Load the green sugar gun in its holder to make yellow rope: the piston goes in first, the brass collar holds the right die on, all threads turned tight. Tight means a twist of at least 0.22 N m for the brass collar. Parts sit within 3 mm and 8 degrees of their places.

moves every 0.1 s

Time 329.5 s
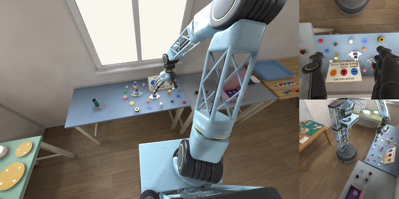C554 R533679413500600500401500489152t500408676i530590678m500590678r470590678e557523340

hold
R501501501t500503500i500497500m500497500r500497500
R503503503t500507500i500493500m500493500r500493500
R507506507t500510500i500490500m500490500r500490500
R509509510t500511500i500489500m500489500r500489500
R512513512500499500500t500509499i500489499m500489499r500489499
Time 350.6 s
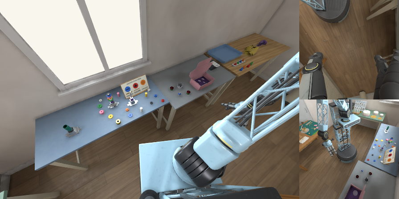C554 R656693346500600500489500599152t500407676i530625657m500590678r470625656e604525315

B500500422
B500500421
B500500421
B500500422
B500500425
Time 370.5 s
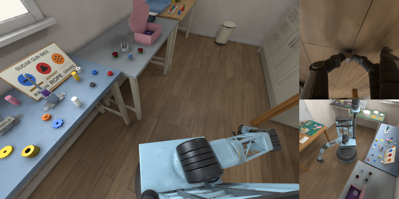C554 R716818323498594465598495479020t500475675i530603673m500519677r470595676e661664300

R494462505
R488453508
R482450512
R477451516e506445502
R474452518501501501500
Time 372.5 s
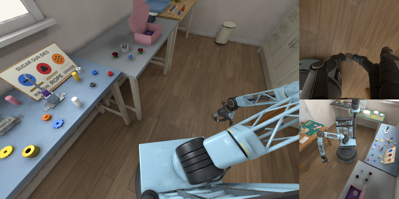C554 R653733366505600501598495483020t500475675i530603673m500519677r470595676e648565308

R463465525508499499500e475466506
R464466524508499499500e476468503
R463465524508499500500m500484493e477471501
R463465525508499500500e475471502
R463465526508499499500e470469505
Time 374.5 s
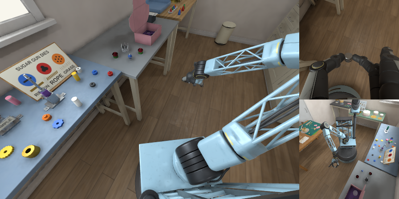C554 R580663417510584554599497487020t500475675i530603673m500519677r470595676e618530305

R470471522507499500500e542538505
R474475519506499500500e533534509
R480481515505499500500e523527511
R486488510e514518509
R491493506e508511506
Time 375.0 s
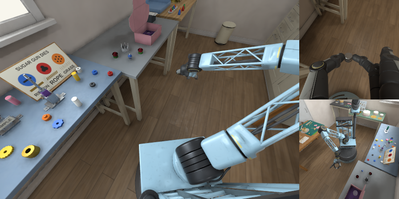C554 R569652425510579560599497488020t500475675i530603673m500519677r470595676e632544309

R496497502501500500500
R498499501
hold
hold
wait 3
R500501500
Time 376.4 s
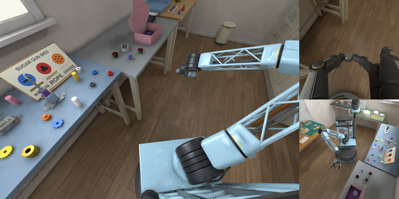C554 R568652426510579561599497488020t500475675i530603673m500519677r470595676e633545310

R500496500e501497500
R500492500e502493500
R500489500e501489500
R500486500e501485500
R500482500e501482500
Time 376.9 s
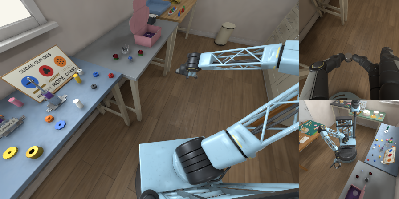C554 R568652426510579561599497488020t500475675i530603673m500519677r470595676e633546310

R500479500e500479500
R500476500e499477498
R500473500e498476496
R500476500e499478497
R500480500e500480499
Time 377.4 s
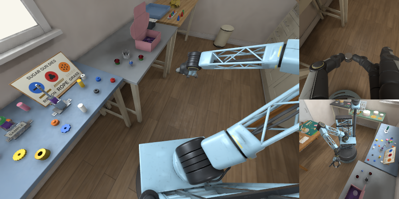C554 R568650426510579561599497488020t500475675i530603673m500519677r470595676e632545309

R500481500e501480500
R500480500e501479500
R500479500e500479500
R500480500e500480500
R500481500e501481500
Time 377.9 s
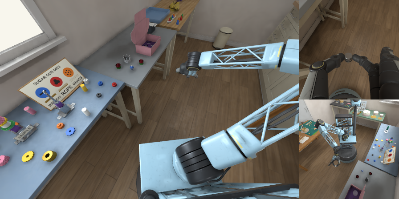C554 R568650426510579561599497488020t500475675i530603673m500519677r470595676e632545309

R500480500e500480500
R500479500e500479500
R500479500e500479500
R500480500e501480500
R500479500e500479499
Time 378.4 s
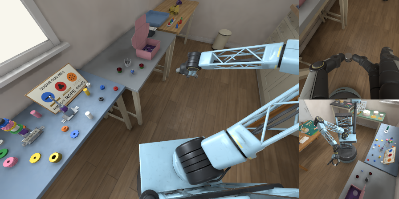C554 R568650426510579561599497488020t500475675i530603673m500519677r470595676e632546309

R500480500e500480500
R500481500e500480500
R500481500e500480500
R500479499e500480500
R500479500e501480500
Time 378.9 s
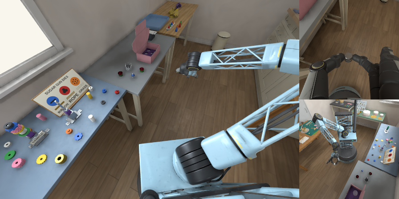C554 R568650426510579561599497487020t500475675i530603673m500519677r470595676e632546309

R500480500e500479500
R499480500e500479500
R499479500e500480500
R500480500e501480500
R500479500e500479499
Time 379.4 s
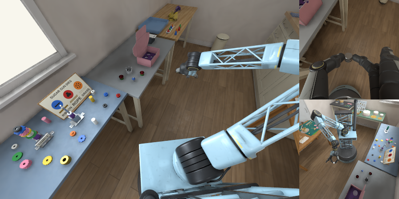C554 R568650426510579561599497488020t500475675i530603673m500519677r470595676e632546309

R500479500e500479499
R500479500t500509497e500480500
R500481500e501480501
R500480500e501479500
R500479500e500479500
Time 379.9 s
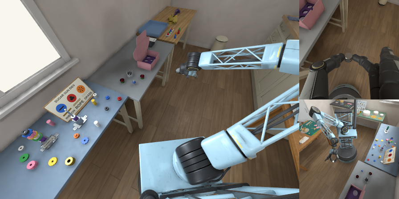C554 R568650426510579561599497488020t500475675i530603673m500519677r470595676e633546309

R500479500e500479499
R500480500e500480500
R500479500e500479499
R500479500e500479500
R500479500e500479500
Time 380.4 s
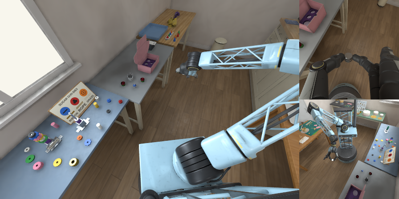C554 R568650426510579561599497488020t500475675i530603673m500519677r470595676e632546309

R500479500e501479500
R500479500e501479500
R500479499e500479500
R500481500e501480501
R500483500e502481503
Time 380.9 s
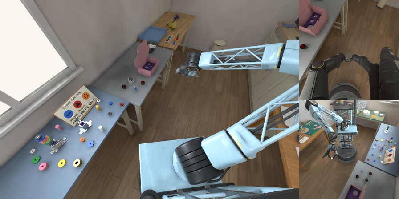C554 R568651426510579561599497488020t500475675i530603673m500519677r470595676e633546309

R500487500e502485503
R500491500e501490501
R499495500e500495500
R499497500
hold
hold
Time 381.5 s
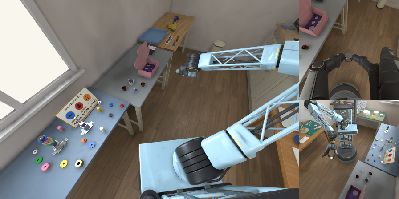C554 R568652426510579561599497488020t500475675i530603673m500519677r470595676e633546310

R495497501501498500500
R490494504502495500500
R482491507503491500500
R476488509505488500500
R471485511506485500500
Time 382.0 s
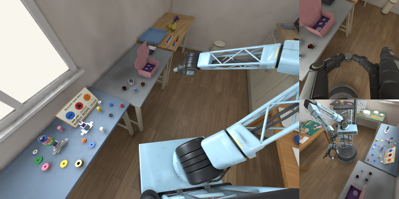C554 R561648429503576565600497499020t500475675i530603673m500519677r470595676e633546310

R468483512507482501500
R467483513507481501500
R467483513507482502500
R467483514507482503500
R467484514507481503500
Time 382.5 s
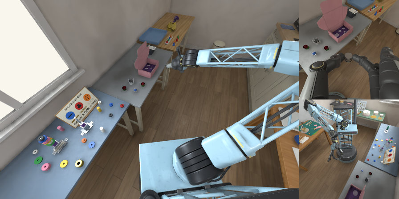C554 R543640436480568571595497530020t500475675i530603673m500519677r470595676e636550313

R468483514507481503500
R467483514506482504500
R467484513506482505500
R468484513506482505500
R471485513505483504500e499509516
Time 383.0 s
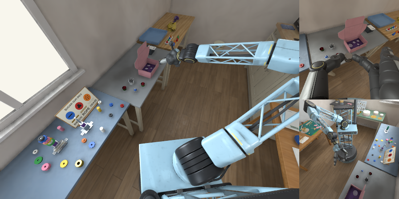C554 R525631443453558566580498560020t500475675i530603673m500519677r470595676e635553319

R473486512504485504500e508524520
R475488512504486505500e516541524
R477488511504487505500e518552527
R475487511504486504500e515556529
R474488511503486504500e510558532
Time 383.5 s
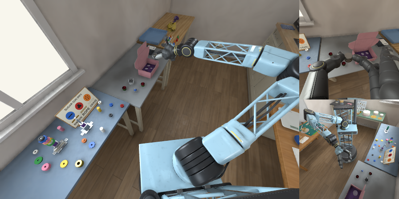C554 R511624449433550555563497578020t500475675i530603673m500519677r470595676e641573332

R473488512503485505500e504558534
R473487512503484506500e498558535
R475488511503483507500e493558535
R477489510503483507500e488554534
R481491509503484506500e485550531
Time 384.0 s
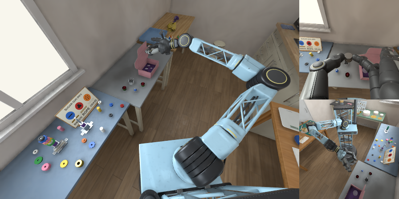C554 R498617454415540535538499592020t500475675i530603673m500519677r470595676e639602350

R485493507502486505500
R490496505501491504500
R494497503501495503500
hold
hold
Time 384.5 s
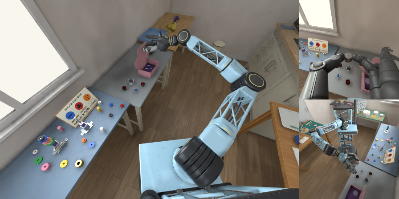C554 R493615456409534523524498597020t500475675i530603673m500519677r470595676e633616359

hold
hold
hold
hold
B501500505
B501500512
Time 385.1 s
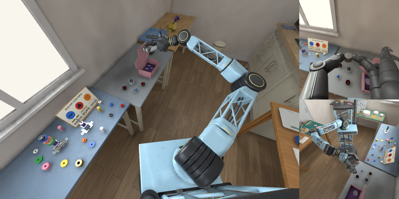C554 R493615456409534523524498597020t500475675i530603673m500519677r470595676e634616358

B502500520
R498500499 B503500527
B504500535
B504500542
R498500499 B505500548
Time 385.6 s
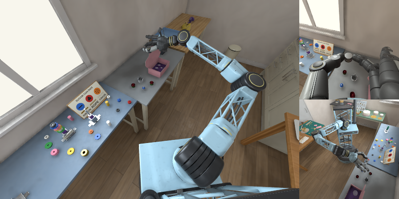C554 R493615456409534523524498597020t500475675i530603673m500519677r470595676e635616357

B506500554
B507500559
B507500564
R499499500500499500500 B507500569
B508501573
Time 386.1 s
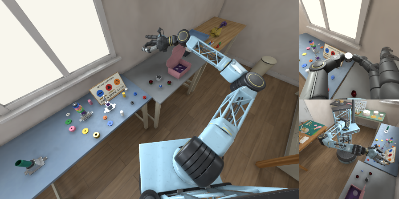C554 R492615456409534523523498597020t500475675i530603673m500519677r470595676e633616359

R499500500 B508501576
B508501578
B508501580
B509501582
R499500500 B509501582
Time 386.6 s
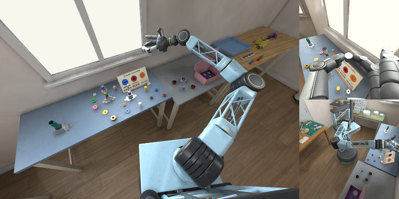C554 R492615456409534522523498597020t500475675i530603673m500519677r470595676e636616356

B509501582
B509501581
B509501579
B508501576
B508501574
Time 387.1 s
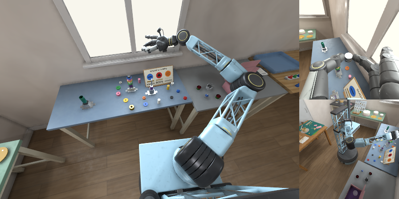C554 R492615456409534522523498597020t500475675i530603673m500519677r470595676e633616359

B508501571
B507501566
R501500500 B506501561
B506501556
B506500551
